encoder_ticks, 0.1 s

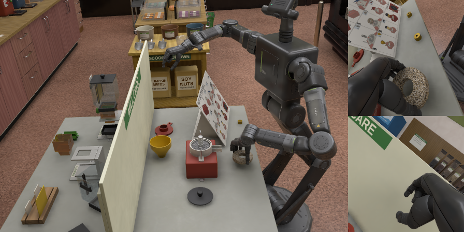R joints 98 94 -95 124 48 -36 48, 466 -384 361, 50 5 -87, 86 7 50, 22, tips 15 21 124, 15 73 125, 7 43 74, -10 40 66, -22 39 60. L joints 24 54 -56 118 76 -59 -50, 267 139 49, 0 0 -100, 9 100 0, 92, tips 15 6 125, 21 -101 125, 4 -100 125, -13 -95 122, -27 -96 107. Torso joints 384. Base. Camera 971 1421 1133, -24 -83 -50, -95 31 -7
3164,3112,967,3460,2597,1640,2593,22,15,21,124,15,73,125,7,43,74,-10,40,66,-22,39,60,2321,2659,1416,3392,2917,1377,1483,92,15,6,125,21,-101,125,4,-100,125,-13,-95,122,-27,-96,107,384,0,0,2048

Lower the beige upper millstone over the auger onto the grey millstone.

3164,3112,967,3460,2597,1640,2593,22,15,21,124,15,73,125,6,43,75,-10,40,65,-21,39,60,2327,2662,1420,3400,2919,1371,1497,77,16,-27,126,20,-80,128,4,-89,126,-12,-91,122,-27,-96,106,384,0,0,2048
